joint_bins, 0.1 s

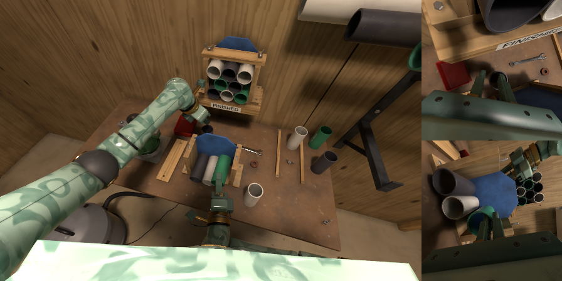R joints 13 13 -82 89 -51 -93 41, 361 -10 109, 100 2 -4, 4 -1 100, 6. L joints 48 9 -42 71 63 -87 17, 591 58 150, 34 -31 -89, -68 -73 0, 28. Torso joints 416. Base. Head 3 54. Camera 115 4 663, 59 3 -81, 5 -100 0

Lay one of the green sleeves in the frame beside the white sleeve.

128 128 128 126 127 128 130 1 128 128 128 127 127 129 127 66 128 128 128 128 128 128
